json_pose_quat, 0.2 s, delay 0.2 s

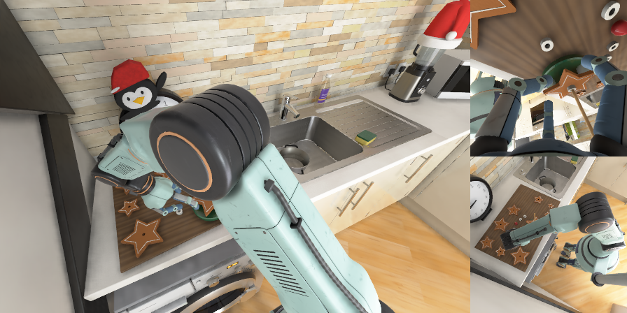R 446 154 989, -3 -42 -91, 32 -86 39, 66, tips 0 -1 143, 53 31 147, -52 30 147. Base. Camera 45 169 1539, 64 -36 -68, -49 -87 0
{"arm": {"position": [0.446, 0.154, 0.989], "rotation": [0.211, 0.963, 0.157, -0.052], "gripper": 0.066, "thumb": [0.000, -0.001, 0.143], "index": [0.053, 0.031, 0.147], "middle": [-0.052, 0.030, 0.147]}, "base": [0.000, 0.000, 0.000]}

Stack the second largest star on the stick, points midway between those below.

{"arm": {"position": [0.436, 0.180, 0.981], "rotation": [0.195, 0.933, 0.303, -0.015], "index": [0.053, 0.030, 0.147]}}
